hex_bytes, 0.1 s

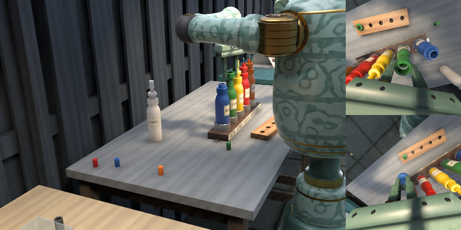R 440 320 1635, 0 100 0, -78 0 -63, 13. L 207 359 1527, 1 100 1, -86 1 -50, 41. Base. Camera 593, -2 32 95, 100 5 0

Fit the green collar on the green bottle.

800800800800800800FFF7F87FA842800800800B7D800800800
